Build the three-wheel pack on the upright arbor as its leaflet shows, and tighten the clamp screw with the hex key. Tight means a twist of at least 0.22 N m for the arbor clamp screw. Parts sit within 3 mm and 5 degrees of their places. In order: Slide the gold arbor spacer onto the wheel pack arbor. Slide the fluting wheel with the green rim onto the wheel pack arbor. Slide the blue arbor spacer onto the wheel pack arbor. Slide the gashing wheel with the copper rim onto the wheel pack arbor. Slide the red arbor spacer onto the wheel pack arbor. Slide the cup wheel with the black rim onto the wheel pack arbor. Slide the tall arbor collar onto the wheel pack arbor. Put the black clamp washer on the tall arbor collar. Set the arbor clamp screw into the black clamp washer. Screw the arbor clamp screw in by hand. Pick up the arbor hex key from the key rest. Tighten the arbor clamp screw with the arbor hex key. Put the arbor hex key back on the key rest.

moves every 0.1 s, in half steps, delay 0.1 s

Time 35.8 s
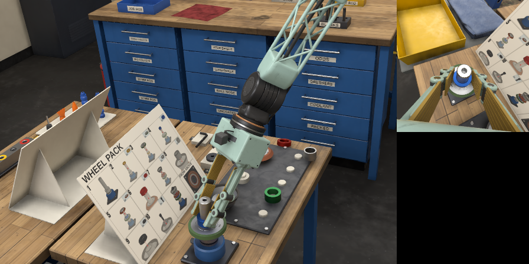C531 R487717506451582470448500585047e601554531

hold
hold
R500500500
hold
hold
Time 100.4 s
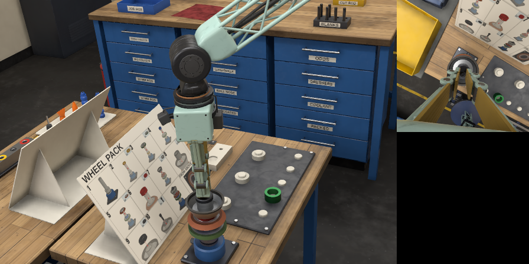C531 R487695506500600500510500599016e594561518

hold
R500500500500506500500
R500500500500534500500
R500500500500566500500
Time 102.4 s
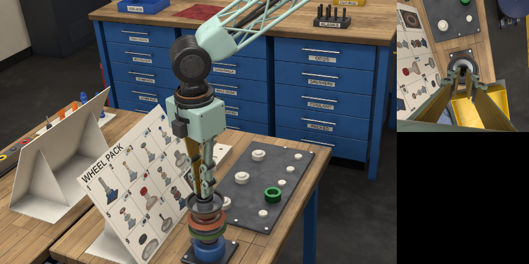C531 R487695506500600500559500420015e594561518

R500500500500584500500
R500500500500584500500
R500500500500584500500
R500500500500586500500
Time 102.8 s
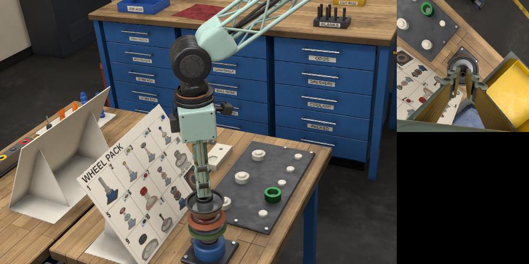C531 R487695506500600500502500400015e594561518

R500500500500586500500
R500500500500584500500
R500500500500584500500
R500500500500584500500
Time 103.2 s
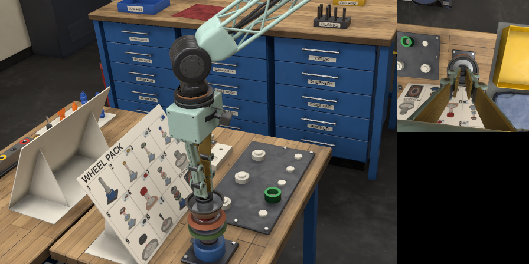C531 R487695506500600500450500414015e594561518

R500500500500586500500
R500500500500584500500
R500500500500584500500
R500500500500584500500
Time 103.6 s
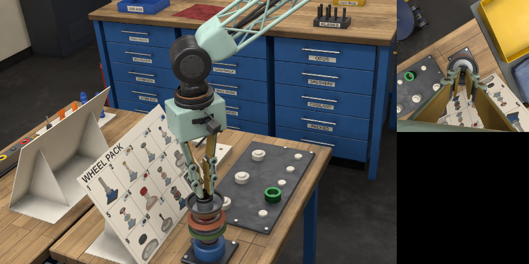C531 R487695506500600500406500466015e594561518

R500500500500586500500
R500500500500586500500
R500500500500584500500
R500500500500584500500
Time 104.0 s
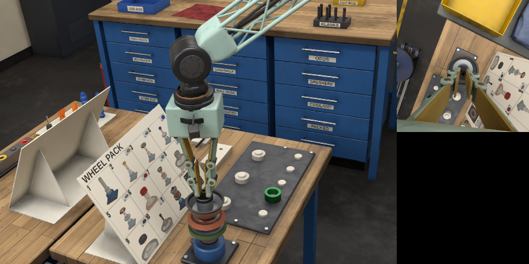C531 R487695506500600500402500519015e594561518

R500500500500584500500
R500500500500584500500
R500500500500586500500
R500500500500576500510
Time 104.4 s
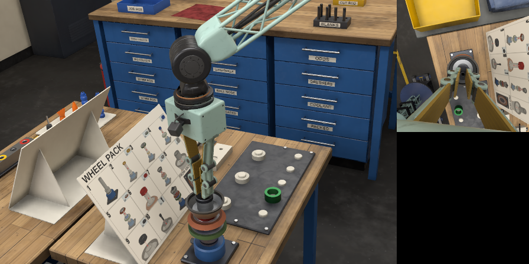C531 R487695506500600500431500572015e594561518

R500500500500544500509
hold
hold
hold
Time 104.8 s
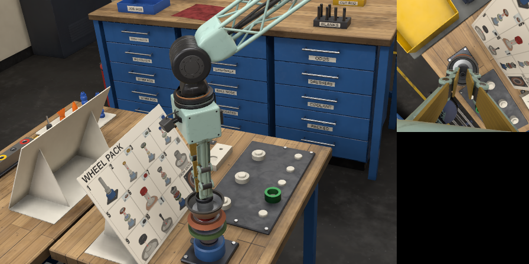C531 R487695506500600500468500595024e594561518

hold
R500500500500490500500
R500500500500460500500
R500500500500430500500
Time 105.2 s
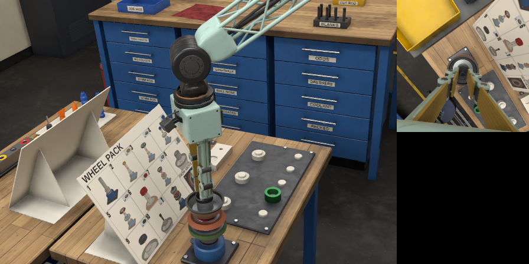C531 R487695506500600500462500592024e594561518

R500500500500416500500
R500500500500414500500
R500500500500414500500
R500500500500416500500
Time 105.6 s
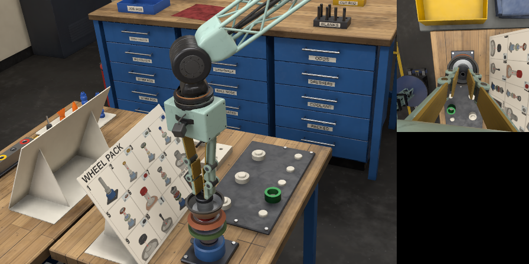C531 R487695506500600500416500555024e594561518

R500500500500416500500
R500500500500414500500
R500500500500414500500
R500500500500416500500
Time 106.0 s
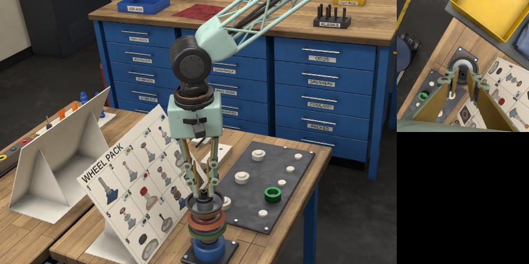C531 R487695506500600500400500504024e594561518

R500500500500416500500
R500500500500416500500
R500500500500414500500
R500500500500414500500
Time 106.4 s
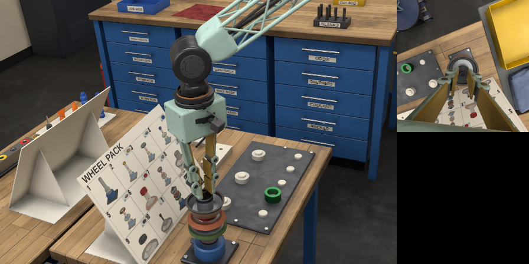C531 R487695506500600500421500439024e594561518

R500500500500414500500
R500500500500416500500
R500500500500416500500
R500500500500416500500
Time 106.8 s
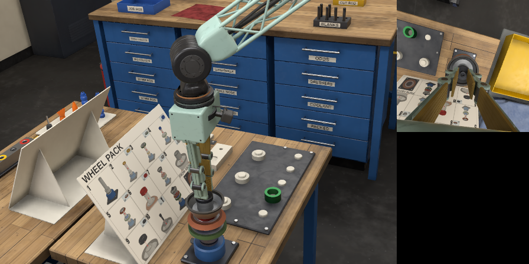C531 R487695506500600500471500404024e594561518

R500500500500416500500
R500500500500416500500
R500500500500416500500
R500500500500414500500
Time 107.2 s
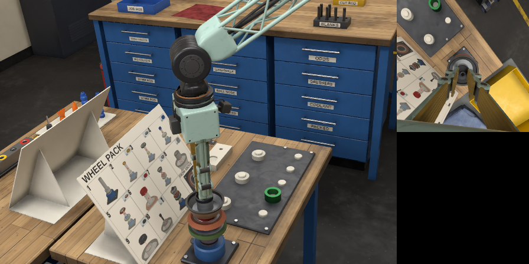C531 R487695506500600500532500405024e594561518

R500500500500414500500
R500500500500414500500
R500500500500416500500
R500500500500416500500
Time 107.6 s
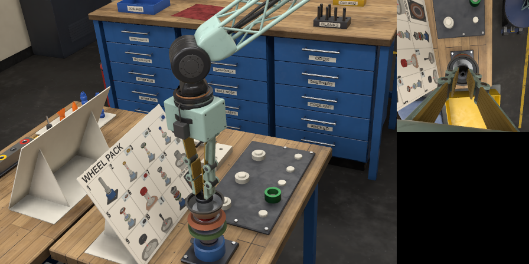C531 R487695506500600500581500442024e593561518

R500500500500416502500
R500500500500416502500
R500500500500414500500
R500500500500414500500
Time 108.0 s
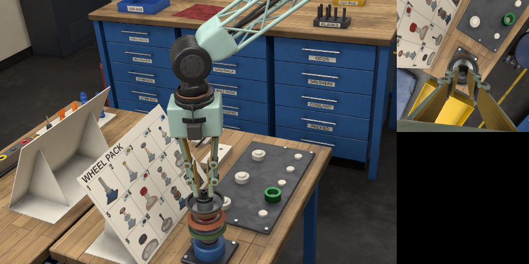C531 R487695506500600500600500499024e594561518

R500500500500416500500
R500500500500416500500
R500500500500416500500
R500502500500416500500
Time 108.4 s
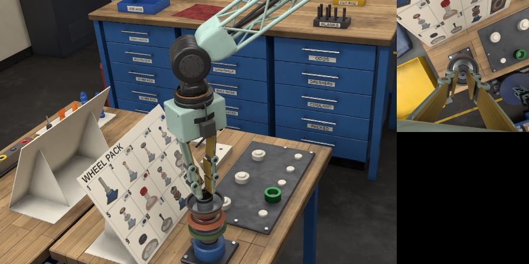C531 R487695506500600500586500551024e594561518

R500498500500414500500
R500500500500414500500
R500500500500416500500
R500500500500432500500
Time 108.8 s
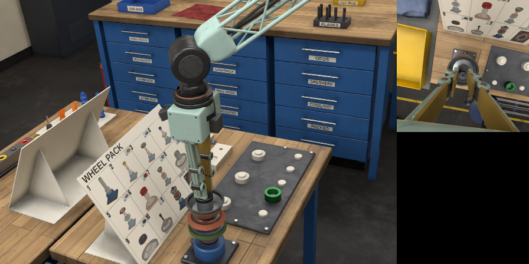C531 R487695506500600500540500591024e593561518

R500500500500462500500
hold
hold
hold
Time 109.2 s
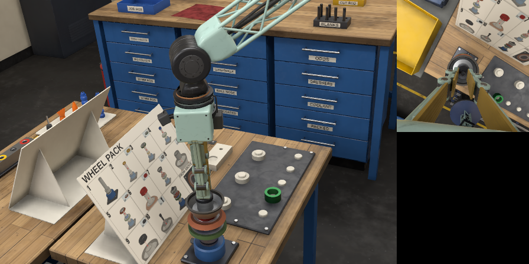C531 R487695506500600500509500600024e593561518

R500502500500502500484
hold
hold
hold
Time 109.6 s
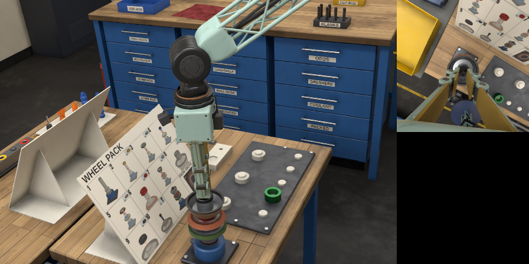C531 R487695506500600500510500599016e594561518

hold
hold
R500498500500516500500
R500500500500548500500
R500500500500574500500
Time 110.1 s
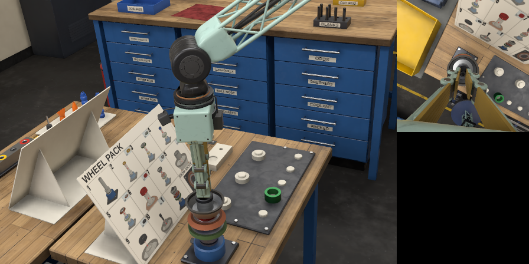C531 R487695506500600500511500599015e593561518

R500500500500584500500
R500500500500584500500
R500500500500584500500
R500500500500584500500
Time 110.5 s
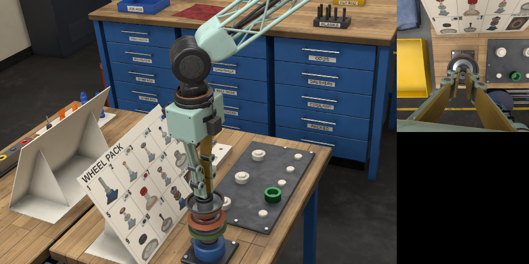C531 R487695506500600500565500576015e593561518

R500500500500584500500
R500500500500586500500
R500500500500586500500
R500500500500586500500
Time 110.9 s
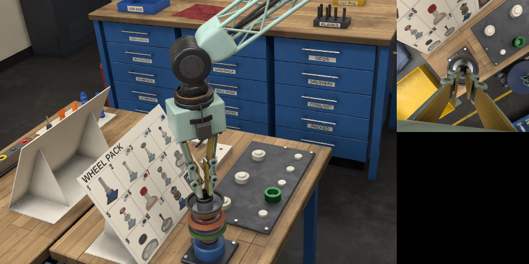C531 R487695506500600500597500524015e594561518

R500500500500584500500
R500500500500584500500
R500500500500584500500
R500500500500584500500
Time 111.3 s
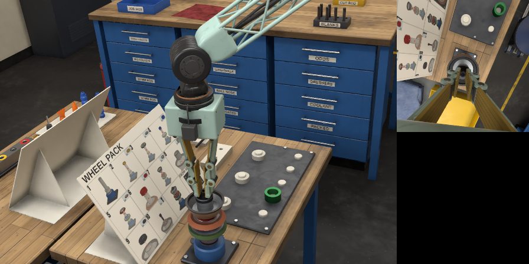C531 R487695506500600500596500471015e594561518

R500500500500586500500
R500500500500584500500
R500500500500584500500
R500500500500586500500
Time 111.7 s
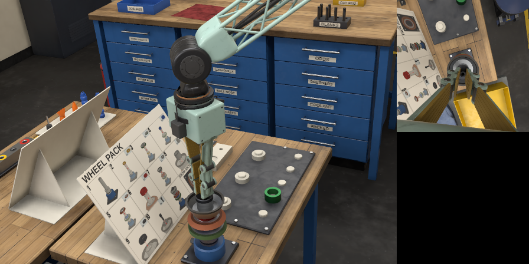C531 R487695506500600500555500416015e594561518

R500500500500584500500
R500500500500584498500
R500500500500584500500
R500500500500586500500
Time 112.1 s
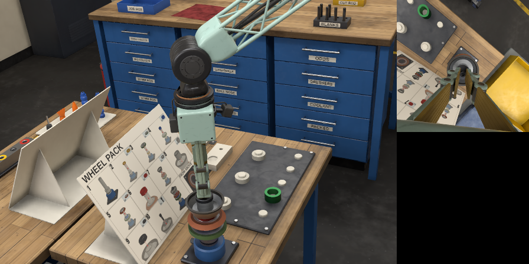C531 R487695506500600500504500400015e593561518

R502500500500584500500
R500500500500584500500
R500500500500584500500
R500500500500586500500
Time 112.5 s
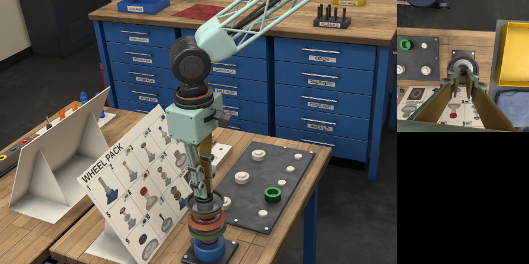C531 R487695506500600500439500421015e593561518

R500500500498586500500
R500500500498584500500
R500500500500584500500
R500500498500584500500
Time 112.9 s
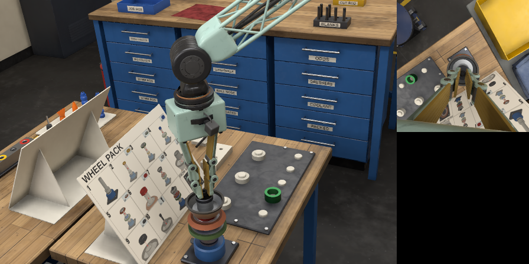C531 R487695506500600500404500471015e594561518

R500500498500584500500
R500500498500586500500
R500500500500586500500
R500500500498586500500
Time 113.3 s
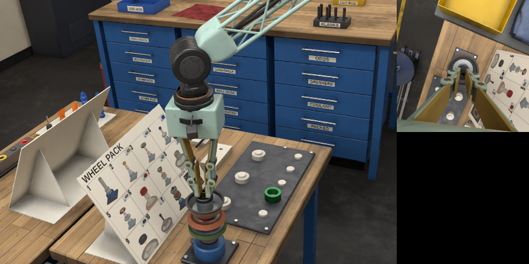C531 R487695506500600500405500532015e593561518

R500500500498584500500
R500500500500584500500
R500500498502584500510
R500500498500564500509
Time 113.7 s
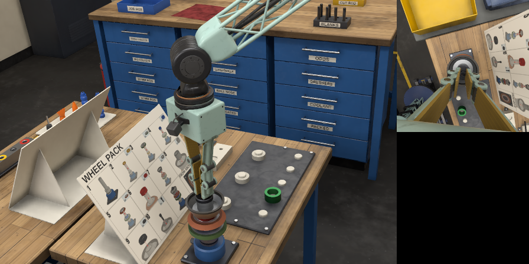C531 R487695506500600500442500581015e594561518

R500500500500530500500
hold
R500500500
R500500500500478500500
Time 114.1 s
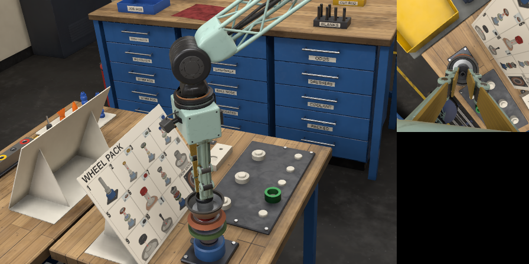C531 R487695506500600500468500595024e593561518

R500500500500444500500
R500500500498422500500
R500500500498414500500
R500500500500414500500
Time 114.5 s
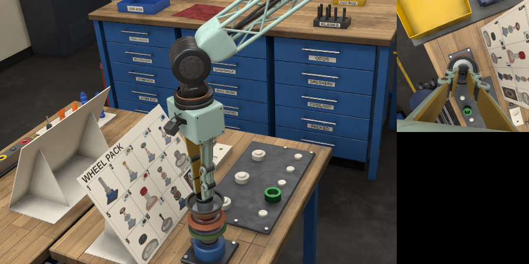C531 R487695506500600500438500579024e593561518

R500500500500414500500
R500500500500416500500
R500500500500416500500
R500500500500416500500
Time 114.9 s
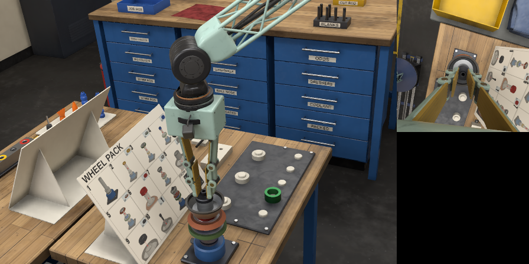C531 R487695506500600500404500528024e593561518

R500500500500416500500
R500500500500416500500
R500500500500416500500
R500500500500414500500
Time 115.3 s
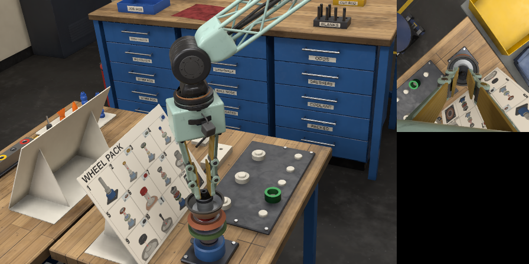C531 R487695506500600500405500467024e593561518

R500500500500416500500
R500500500500416500500
R500500500500416500500
R500500500500416500500
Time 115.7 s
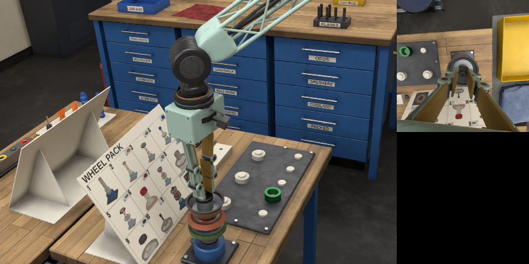C531 R487695506500600500442500418024e593561518

R500500500500414500500
R500500500500416500500
R500500500500416500500
R500500500500414500500
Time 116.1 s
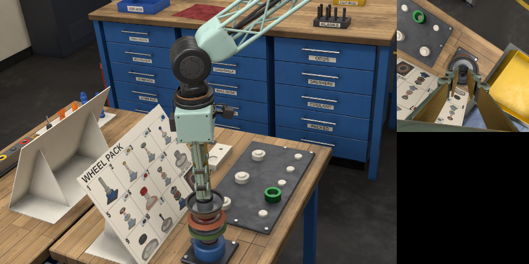C531 R487695506500600500500500400024e593561518

R500500500500414500500
R500500500500416500500
R500500500500416500500
R500500500500416500500
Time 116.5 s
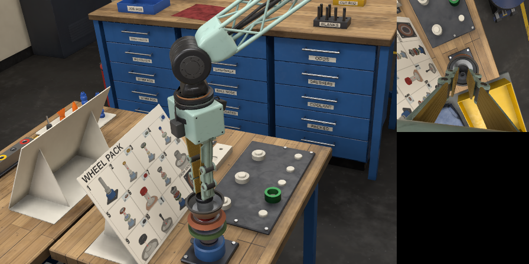C531 R487695506500600500558500419024e594561518

R500500500500414500500
R500500500500414500500
R500500500500416500500
R500500500500416500500
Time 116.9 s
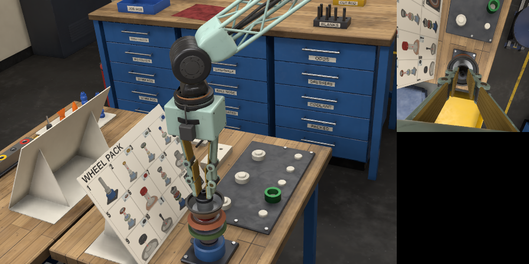C531 R487695506500600500595500468024e593561518

R500500500500416500500
R500500500500414500500
R500500500500414500500
R500500500500416500500
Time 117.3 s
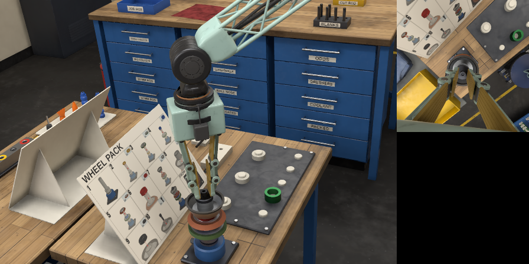C531 R487695506500600500598500521024e593561518

R500500500500416500500
R500500500500416500500
R500500500500416500500
R500500500500416500500
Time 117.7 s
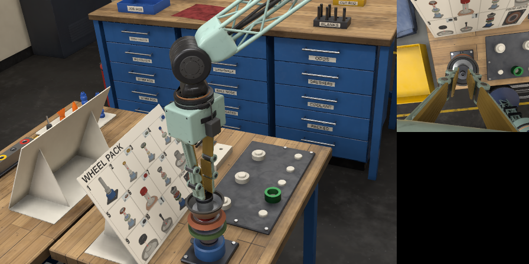C531 R487695506500600500562500579024e593561518

R500500500500416500500
R500500500500444500500
R500500500500476500500
hold
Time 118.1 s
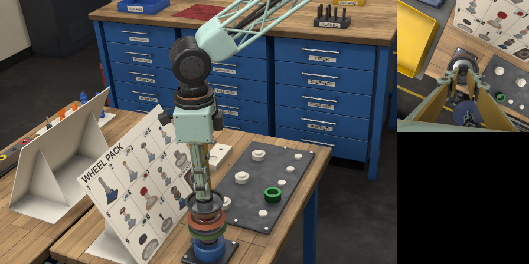C531 R487695506500600500514500599024e594561518

hold
R500500500498502500484
hold
R500500500500500500500
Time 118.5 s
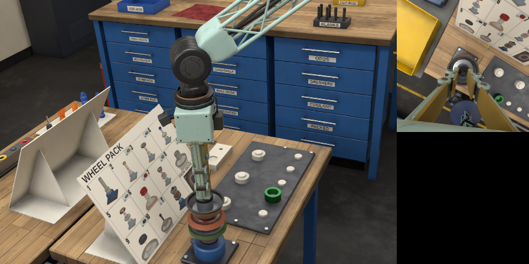C531 R487695506500600500510500600024e594561518

R500500500
hold
hold
R500500500500502500500
R500500500500528500500
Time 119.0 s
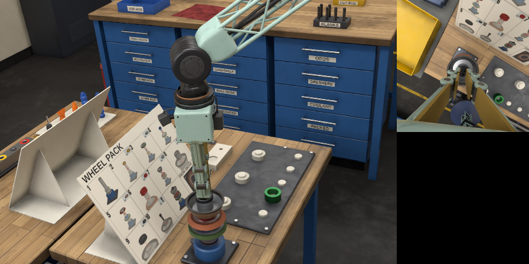C531 R487695506500600500510500600015e594561518

R500500500500562500500
R500500500500580500500
R500500500500584500500
R500500500500586500500
